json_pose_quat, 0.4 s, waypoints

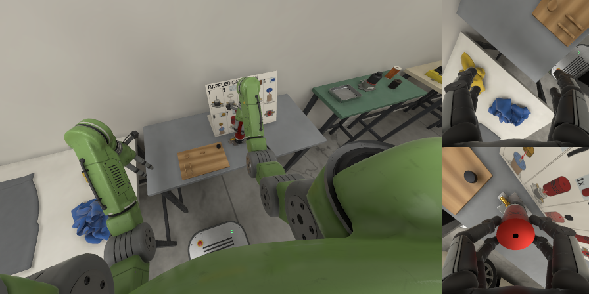R 571 -286 116, 0 0 -100, 79 -62 0, 45, tips 19 -30 146, 18 31 147, -18 30 147, -18 -29 147. L 483 235 196, 26 3 -97, -76 -61 -22, 126, tips 18 74 147, 18 -74 147, -18 -74 147, -18 74 147. Base. Head -17 57. Camera 100 -22 754, 51 -16 -84, -30 -95 0
{"right": {"position": [0.571, -0.286, 0.116], "rotation": [0.002, 0.899, 0.438, 0.000], "gripper": 0.045, "thumb": [0.019, -0.030, 0.146], "index": [0.018, 0.031, 0.147], "middle": [-0.018, 0.030, 0.147], "ring": [-0.018, -0.029, 0.147]}, "left": {"position": [0.483, 0.235, 0.196], "rotation": [0.069, -0.891, 0.435, -0.110], "gripper": 0.126, "thumb": [0.018, 0.074, 0.147], "index": [0.018, -0.074, 0.147], "middle": [-0.018, -0.074, 0.147], "ring": [-0.018, 0.074, 0.147]}, "base": [0.000, 0.000, 0.000], "head": [-0.305, 1.003]}

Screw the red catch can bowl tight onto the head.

{"right": {"rotation": [0.001, 0.898, 0.440, 0.000], "gripper": 0.051, "thumb": [0.019, -0.032, 0.146], "index": [0.018, 0.033, 0.147], "middle": [-0.018, 0.032, 0.147], "ring": [-0.018, -0.032, 0.146]}, "left": {"position": [0.483, 0.234, 0.196]}}
